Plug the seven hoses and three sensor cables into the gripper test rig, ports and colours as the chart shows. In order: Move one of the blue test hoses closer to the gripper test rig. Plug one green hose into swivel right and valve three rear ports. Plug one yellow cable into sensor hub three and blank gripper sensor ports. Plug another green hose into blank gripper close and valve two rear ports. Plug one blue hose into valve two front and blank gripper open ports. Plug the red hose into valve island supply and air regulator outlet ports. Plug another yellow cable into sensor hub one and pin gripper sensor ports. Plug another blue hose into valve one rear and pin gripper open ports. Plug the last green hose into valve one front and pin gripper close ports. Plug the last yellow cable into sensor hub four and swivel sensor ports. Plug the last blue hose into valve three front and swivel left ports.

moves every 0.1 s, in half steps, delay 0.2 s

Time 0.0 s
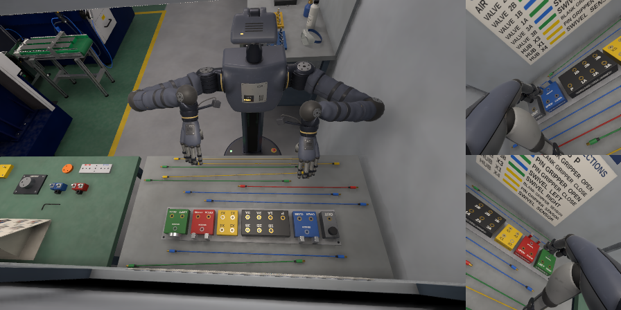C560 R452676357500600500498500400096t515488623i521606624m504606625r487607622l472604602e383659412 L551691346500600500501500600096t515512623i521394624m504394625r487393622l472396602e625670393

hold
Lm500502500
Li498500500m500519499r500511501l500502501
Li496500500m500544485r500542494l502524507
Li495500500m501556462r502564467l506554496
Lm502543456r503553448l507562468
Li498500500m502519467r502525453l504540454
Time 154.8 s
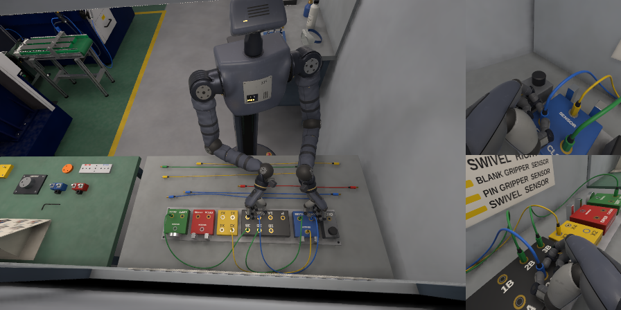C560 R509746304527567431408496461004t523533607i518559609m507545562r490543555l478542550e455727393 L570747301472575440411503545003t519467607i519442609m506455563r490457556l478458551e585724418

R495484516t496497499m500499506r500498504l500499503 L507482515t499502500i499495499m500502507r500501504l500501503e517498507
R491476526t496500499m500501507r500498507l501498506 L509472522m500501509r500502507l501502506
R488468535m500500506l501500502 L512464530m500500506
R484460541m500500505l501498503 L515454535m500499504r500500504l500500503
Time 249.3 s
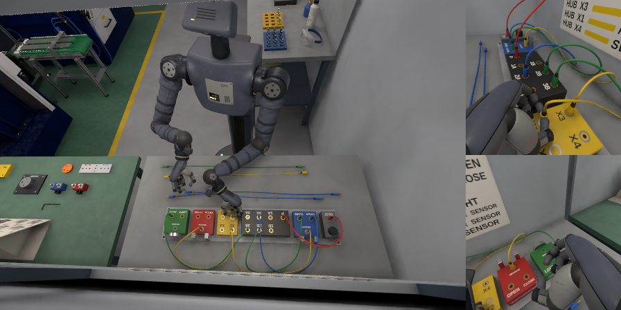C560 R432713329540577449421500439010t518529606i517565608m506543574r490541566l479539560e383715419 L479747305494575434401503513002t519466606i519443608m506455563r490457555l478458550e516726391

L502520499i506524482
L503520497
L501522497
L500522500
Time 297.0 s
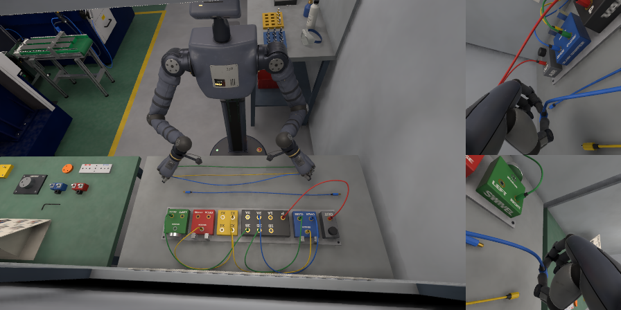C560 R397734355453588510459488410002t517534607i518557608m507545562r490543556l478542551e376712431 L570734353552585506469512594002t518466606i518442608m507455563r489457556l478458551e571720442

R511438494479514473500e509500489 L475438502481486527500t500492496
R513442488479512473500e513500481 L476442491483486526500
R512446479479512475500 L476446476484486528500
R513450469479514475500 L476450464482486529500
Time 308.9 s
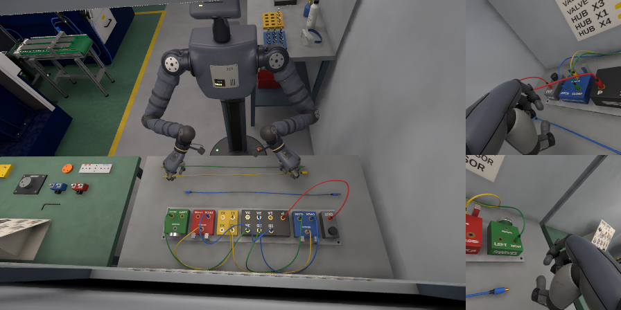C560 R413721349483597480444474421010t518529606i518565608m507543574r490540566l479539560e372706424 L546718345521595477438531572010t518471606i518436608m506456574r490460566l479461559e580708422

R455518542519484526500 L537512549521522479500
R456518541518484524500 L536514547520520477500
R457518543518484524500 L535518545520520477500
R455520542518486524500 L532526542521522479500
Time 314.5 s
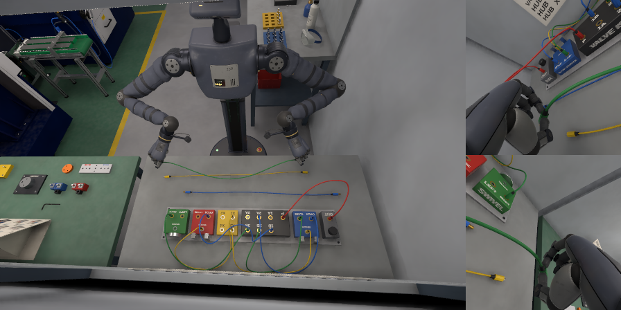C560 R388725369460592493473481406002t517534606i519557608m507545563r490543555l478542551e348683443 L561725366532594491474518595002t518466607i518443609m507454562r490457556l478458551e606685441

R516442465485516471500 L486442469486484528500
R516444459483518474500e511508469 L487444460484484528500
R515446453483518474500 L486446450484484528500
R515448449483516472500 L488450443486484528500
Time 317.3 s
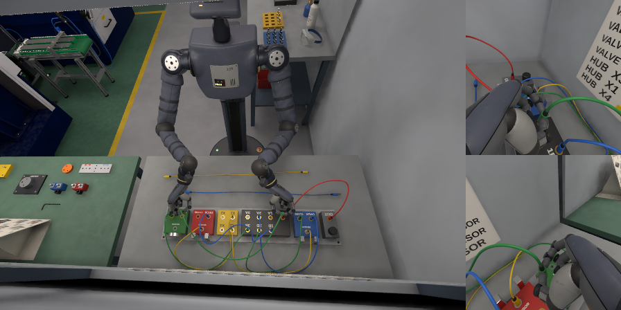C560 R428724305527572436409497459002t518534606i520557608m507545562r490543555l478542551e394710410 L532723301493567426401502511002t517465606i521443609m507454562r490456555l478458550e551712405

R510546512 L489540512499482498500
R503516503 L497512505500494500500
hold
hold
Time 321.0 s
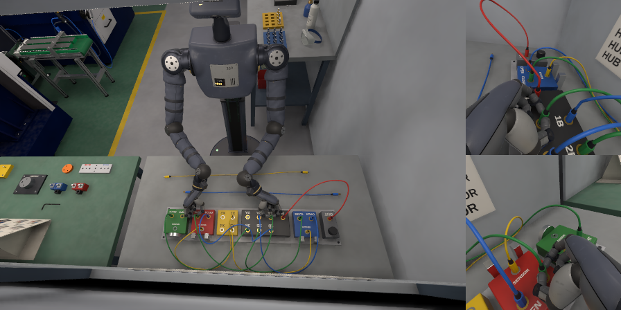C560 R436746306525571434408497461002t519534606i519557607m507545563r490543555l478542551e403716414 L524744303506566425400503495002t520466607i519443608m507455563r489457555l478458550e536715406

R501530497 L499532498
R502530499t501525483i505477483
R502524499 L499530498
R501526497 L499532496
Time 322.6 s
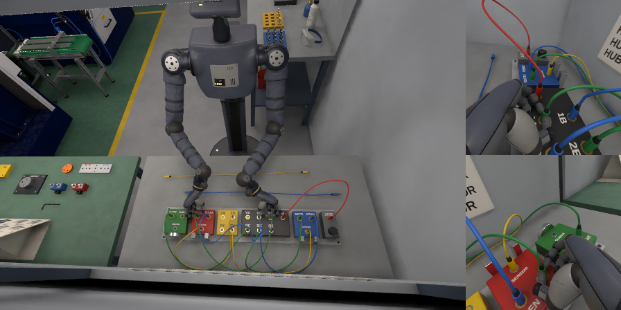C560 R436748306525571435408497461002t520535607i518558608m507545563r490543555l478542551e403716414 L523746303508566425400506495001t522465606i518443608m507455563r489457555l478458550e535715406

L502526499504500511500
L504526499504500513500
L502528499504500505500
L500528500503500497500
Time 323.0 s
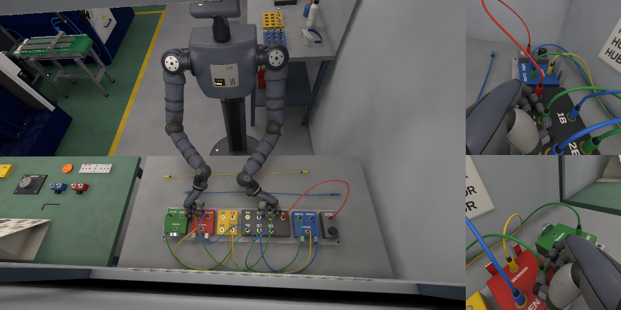C560 R436747306525571435408497461002t520535607i518558608m507545563r490543555l478542551e403716414 L523746303505566425400502494001t522466606i519443608m507455563r489457555l478458550e535716407

L500528500503500495500
L500528500504500499500
hold
hold
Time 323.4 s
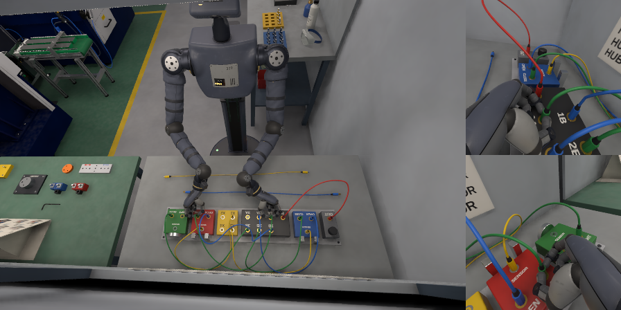C560 R436747306525571434408497461002t520535607i518558608m507545563r490543555l478542551e403716414 L523746303506565425400503495001t522465606i519443608m507455563r489457555l478458550e535716407

R500504500 L500514500
R500500500 L500502500e508498498
R500496500 L500498500
R500492500t501523483i505478483 L500494500
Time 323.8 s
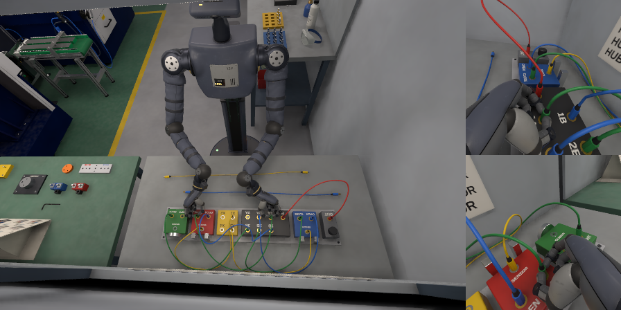C560 R436747306525571435408497461002t520535607i518558608m507545563r490543555l478542551e403716415 L523746303506566425400503495001t522465606i518443608m507455563r489457555l478458550e535716407

Rt501519487i505481487m500500499
Rt500517489i503483489 Lt499477485i505522484m500500499r500499500
Rt501519487i505481487 Lt499479486i505521485
R500494500500500500500t501522484i505479484 Lt500476483i506523482
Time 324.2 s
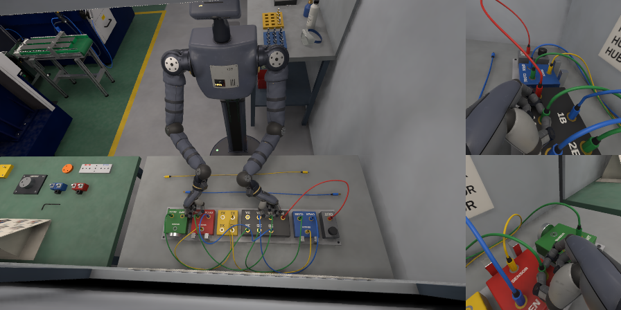C560 R436747306525572435408497461002t520535607i518557608m507545562r490543555l478542551e403716415 L523746303506567426400503494001t522465607i518443609m507455563r489457555l478458550e536716407

Rt502524483i505477482m500500501 Lt500474481i506525480
R501496502t503525481i506476480
hold
R501498502 L500498500i506525479m500500501
R501506502 L500506500
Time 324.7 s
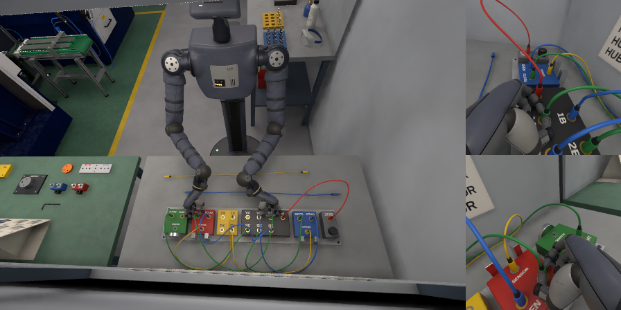C560 R436747306525572435408497461002t519535607i518557609m507545562r490543555l478542551e403716414 L523746303506567426400503494001t521465607i518443609m507455562r490457555l478458551e536715407

R499512503t502519488i504482487 L500512500t500481488i504519487
R499510503t500506497i501494497 L500510500t500494497i501506497m500500499
R500506500t500499500i500501500 L500506500t500501500i500499500m500500499
R500504500t500497500i500502500 L502504499t500503500i500498500
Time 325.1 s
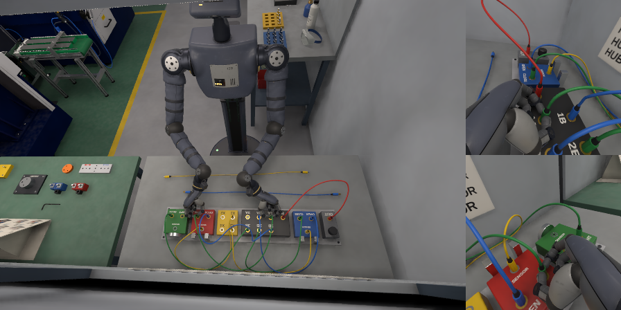C560 R436747306525571435408497461002t519535607i519558609m507545563r490543555l478542551e403716415 L523746303506566425400503494001t521465607i519443609m507455563r490457555l478458551e536715406

R498502501t500496500i500504500 L500502500t500504500i499496500
R497496505t500495501i499505500 L501496504502500499500t500505500i499495500m500500501
R497490509t499495500i499506500m500499505r500500503l500499501 L499490511t498506500i499494499m500501505r500501502l500501501
R495482516t499498499i499504499m500499506r500497505l501498505e483498505 L500484519t497502500m500501506r500502506l501502505
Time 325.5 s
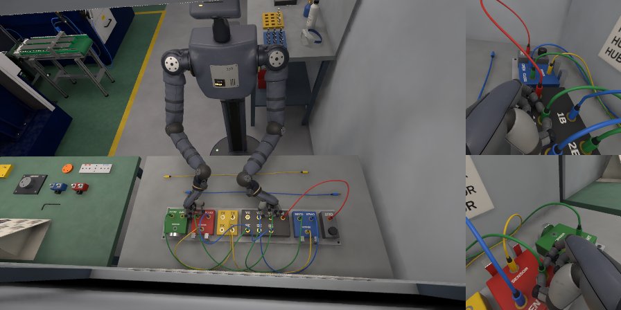C560 R436747306525572435408497461005t519532607i518560609m507545563r490543555l478542551e403716415 L523746303506567426400503495005t521468607i518441609m507455562r490457555l478458551e536715407

R491474524i500501499m500500506r500498507l500498504 L498476528i500498499m500500506r501504506l501502507
R488466533m500500506r500499503l501498506 L497466537t498499500m500500506r500502506l501502506
R484458541t499501500m500499505r500500502 L496460545i500501500m500500506r500500504l500500503
R481448546m500499504r500500502l501500504 L496454554r500499503l500500502
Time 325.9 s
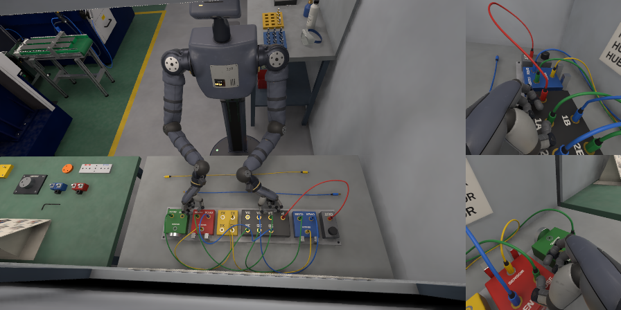C560 R434742310525572435408497461011t518529606i518565608m507545569r490540561l478540555e400716416 L523741308506567426400503495011t519471607i517435608m507456568r490460561l479460556e537717409

R481444546503500501500l500500502e464496518 L498448553501502497500r500500502e521510519
R484442535508494512500r500500502e466486498 L506440538512508490500r500500502e529498499
R486442523515488520500m500500501r500500502l500500501e471478482 L516436522519516481500m500500501l500501501
R487444519519486526500r500500502e473472475 L519436515524520478500r500500501
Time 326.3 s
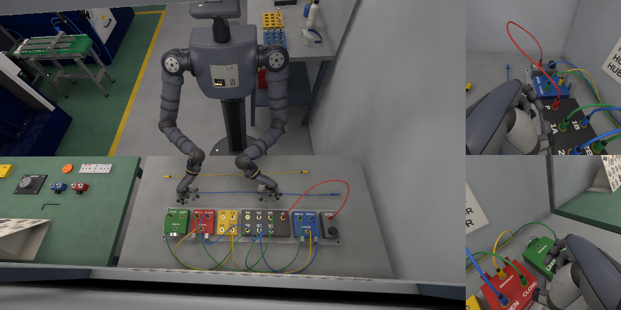C560 R430731320524573436408496460010t517529606i518565608m507544573r490541563l479539559e393716421 L523730319506568427400505496010t518471607i517436608m507456573r490459565l478460559e541720414

R485448519519484526500r500500502 L521442514524520478500e521488487
R482456523519484526500 L523454520524520478500e508502504
R478464524517486526500 L527468527522520478500l501500500e503510516
R474478525516486524500 L533484530522520478500e506514525
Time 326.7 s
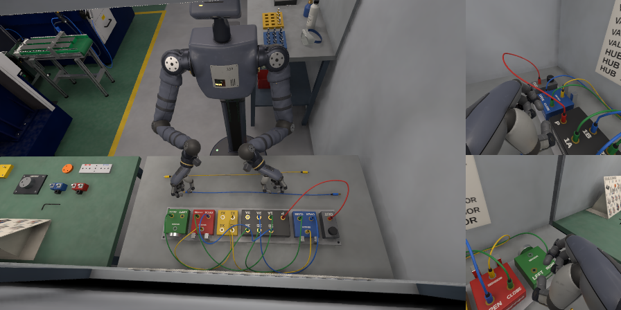C560 R427720325517583447414487451009t517530606i518565608m507543574r490541565l478539560e386711417 L527718323508578438402518511010t518471607i517436608m507456574r490460566l478461560e548717411

R472492526518486524500 L537496530524518478500e507516534
R472502526519486526500 L539504532524518478500e506516538
R469510527517484526500 L538508534522520478500e508518544
R467514527516484524500 L538510534522520478500e508518544
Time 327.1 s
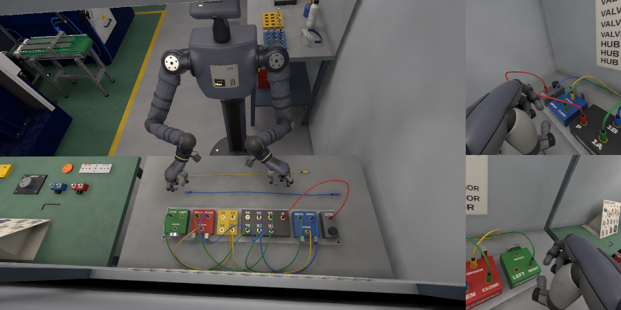C560 R421716332504592462425477438009t517530606i518565608m507543574r490541566l479539560e380706415 L535714331514587453411531532010t518471607i517436608m507456574r490460566l479461560e549720417

R467516529518486524500 L538508534522520478500e522510537
R467516529519486526500 L538510534522520478500
R467518529517486526500 L540510533524520478500
R467518527517486526500 L540510533524520478500
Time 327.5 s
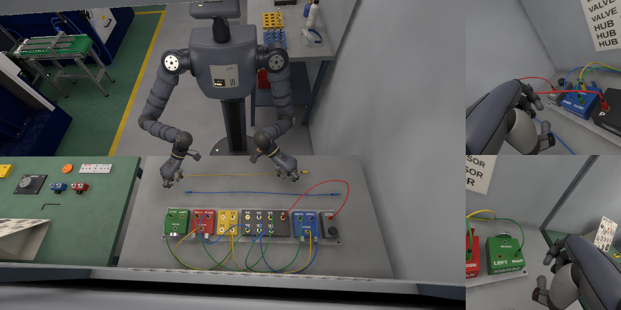C560 R414719338491596472436473428009t517530606i518565608m507543574r490541566l479539560e373702417 L543716338521591465421537549010t518471607i517436608m507456574r490460566l479461560e552723426

R467518529518486524500 L538510534522518478500
R467516529518486524500 L538510534522518478500
R465518530517486526500 L538510534524520478500
R467518529517486526500 L538510534525520479500
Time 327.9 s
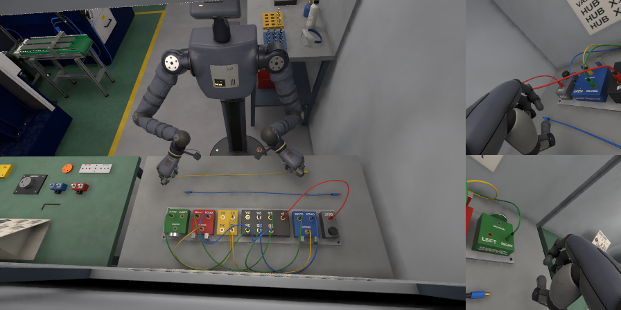C560 R406722344475595483450472418009t517530606i518565608m507543574r490541566l479539560e366698421 L552719346532592477437539567010t518471607i517436608m507456574r490460566l479461560e564721432

R469518529518486524500 L538512534523520480500
R467518529518486524500 L536516533522520478500
R467520529517486526500 L531524530524518478500
R469524527517484526500 L525534526525518479500
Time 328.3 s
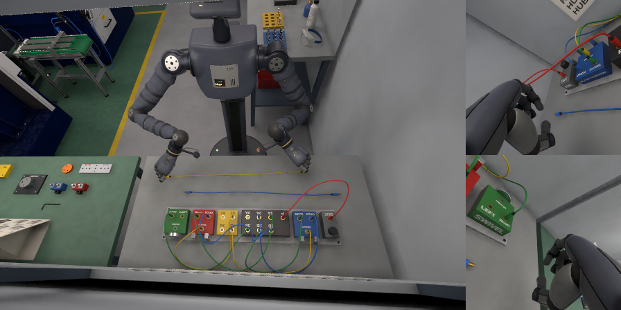C560 R397727352456590493467477409009t517530606i518565608m507543574r490541566l479539560e361694425 L562722355546588489457533584010t518471607i517436608m507456574r490460566l479461560e576717439

R471530526518484524500 L523542520523520480500e541472523
R472536526516486524500 L520552517522520478500
R474540523516486524500 L517558514522520478500
R477548520519486526500e495496506 L515562514525520479500
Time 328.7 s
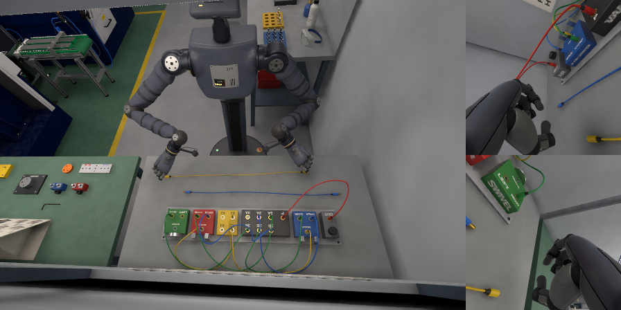C560 R389732358440580498482484403009t517530606i518565608m507543574r490541566l479539560e356691429 L568729361559580496475523594010t518471607i517436608m507456574r490460566l479461560e585711445

R479554519519486526500 L513562515525520479500
R480558517516486524500 L512562513522520478500
R484554516516486522500 L512556511519518481500
R491530511 L509532508512510490500
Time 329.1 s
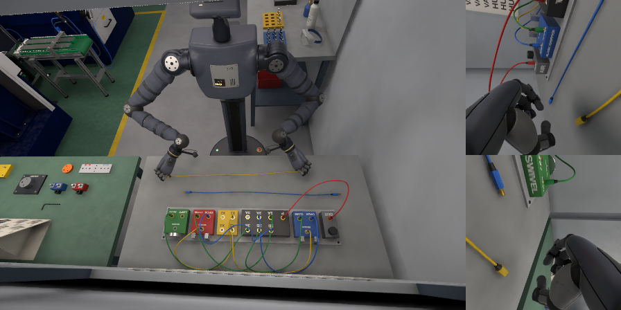C560 R383743363425567501495495400009t517530606i518565608m507543574r490541566l479539560e356691431 L572743364572569500493507600010t518471607i517436608m507456574r490460566l479461560e590708448

R497508505501498504500
hold
hold
L500500500500500500500
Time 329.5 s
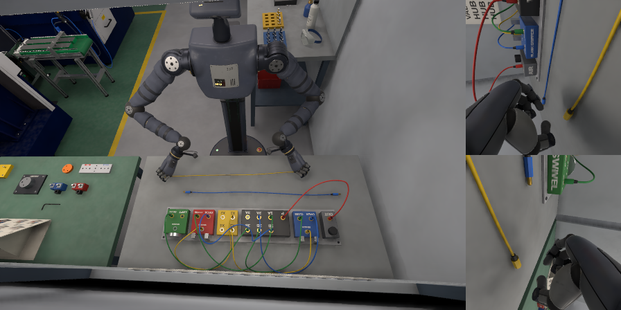C560 R382748365420560500500500400009t517530606i518565608m507543574r490541566l479539560e356692432 L574748365577564500500500600010t518471607i517436608m507456574r490460566l479461560e591707449

hold
R502500499
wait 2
R500504500 L500504500500502500500
R506524500500496500500 L507524502500508500500
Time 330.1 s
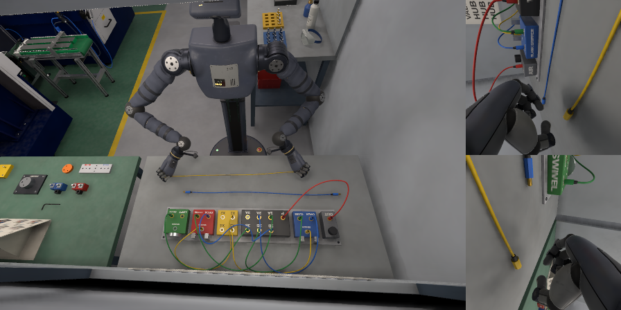C560 R382748365420560500500500400009t517530606i518565608m507543574r490541566l479539560e356693431 L574748365577564500500500600010t518471607i517436608m507456574r490460566l479461560e591707449

R513546500500492500500 L514544504500514500500
R513548500500494500500 L514548504500514500500
R511542501500496500500 L509542501500510500500
R504530501 L503530501
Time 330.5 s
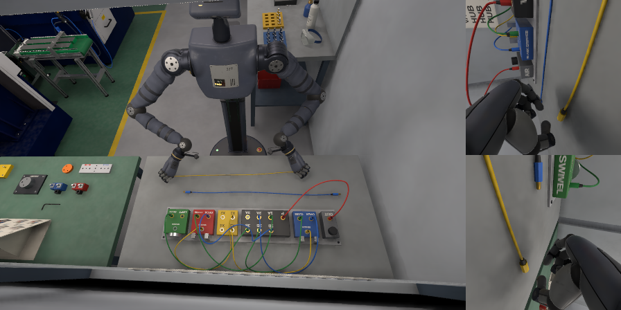C560 R383754365420560498503500400009t517530606i518565608m507543574r490541566l479539560e358695432 L575754365577564496505500600010t518471607i517436608m507456574r490460566l479461560e592705451

R500520500 L500520500e499502498
R498510501 L500510500
hold
hold
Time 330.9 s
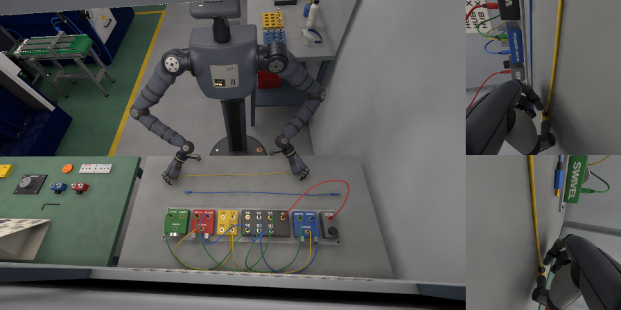C560 R384760365420560496505500400009t517530606i518565608m507543574r490541566l479539560e360698432 L576760366576564493510500600010t518471607i517436608m507456574r490460566l479461560e592705452

Rt501505500i501495500 Lt500495500i501505500
hold
Li501506500
Rt500502500i500495500 Li500506500
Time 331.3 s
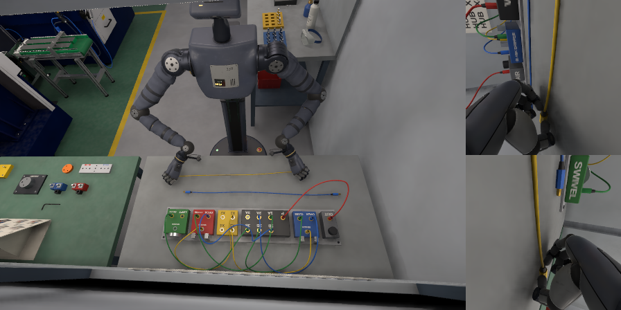C560 R384761365420560496505500400008t517530606i518564608m507543574r490541566l479539560e360698432 L576761366576564493510500600009t518470607i518436608m507456574r490460566l479461560e592705452

Ri500495500 Lt500498500i500506500
Rt500497500i500499500 Lt500499498i500504498
Rt501505497i501494496m500500498r500500499l500500499 Lt501491494i502509493m500500497r500500497l500500498
Rt502513492i503488492m500500497r500500497l501500497 Lt502485490i504514489
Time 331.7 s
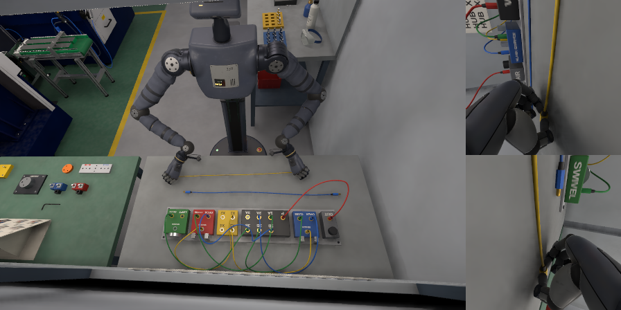C560 R384761365420560496505500400002t517534606i518559608m507543574r490541566l479539560e360698432 L576761366576564493510500600002t518467607i518442609m507456574r490460566l479461560e592705452

Rt503519489i504484489m500500497 Lt501489494i502510493m500500497r500500497l501500497
Rt502515491i502486491m500500497r500500497 Lt501494497i502507496m500500497r500500497l501499497
Rt502516491i501484490m500500497r500500497l501500497 Lm500500497r500500497
R500504500t502515491i502486491m500500497 L499502498m500500497r500500497l500500498
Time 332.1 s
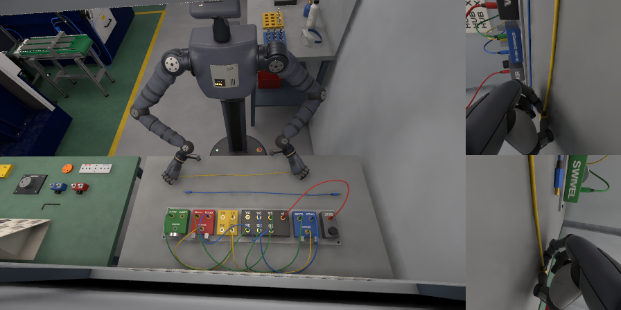C560 R384761365420560496504500400001t518535605i520558607m507543571r490540563l479539557e360698432 L576761366576564493510500600002t518466606i518443608m507456571r490460563l479461557e592705452

Rt502516491i503485491m500500497r500500497 Lt500493496i501508495m500500497r500500497l500500498
Rt503517490i504484489m500500497r500500497l500500498 Lt501491495i501510494m500500497l500500498
Rt502519489i503481489m500500497l500500498 Lt501489494i502512493m500500497r500499497l500499498
Rt503519489m500500497r500501497 Lt501487492i502513491m500500497l500499498
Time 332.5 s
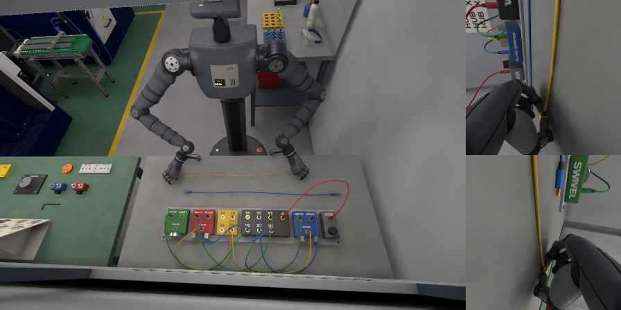C560 R384761365420560496505500400001t518535606i519558607m507544568r490540560l479539555e360698432 L576761366576564493510500600002t518466606i519443608m507456567r490460559l479460554e592705452

Rm500500497l500501498 Lt502485491i504515490
R500492500e494490495 L498490501t502483490i504517488m500499498r499499499l500499499
R502472499i504482487m500501499r499501499 L494470502t502481489i503519487l500499499
R505448494498502494500t503518489i503483488m500502499l500501499 L492448496497496505500t501485492i503516491m500499498r500499499
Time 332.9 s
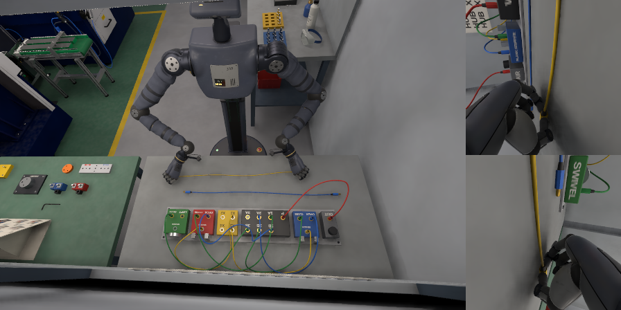C560 R384761365420560496505500400001t517535606i519558608m507544564r491541557l479539552e360698432 L576761365576564493510500600001t518466606i520443608m507456564r490459557l479459552e592705452

R509438489496504487500t502514493i502487492r499501499 L485438492492490513500t500489495i502512494m500499498r500499498l500499499
R512436484493506479500t501509495i502491495m500501499r500501499l500501499 L482436489487486519500t500491496i502510495
R512440477494510475500l500501499 L479440486484482522500r500499499
R511442475493510473500r500501499 L476444485483480524500m500500501
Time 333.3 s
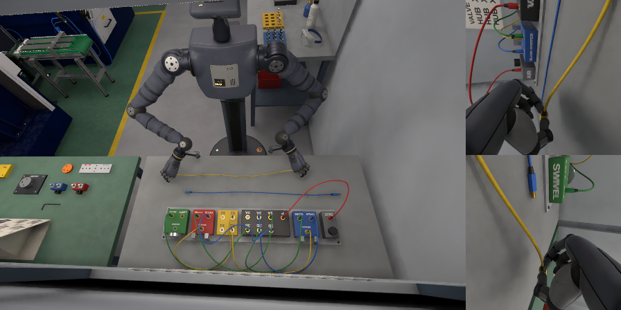C560 R386750363425566497503498400002t518535606i520557608m507545562r490542556l478541551e358694431 L574750365572569493505505600002t518466606i518443609m507455562r490458556l478458551e594704451

R513446475491510471500 L476446485483480526500e485516486
R514446477491510471500e489478491 L476446485483480526500e484516482
R512444477491510471500 L476446485483478524500
R512446477491510471500 L479446486483478524500
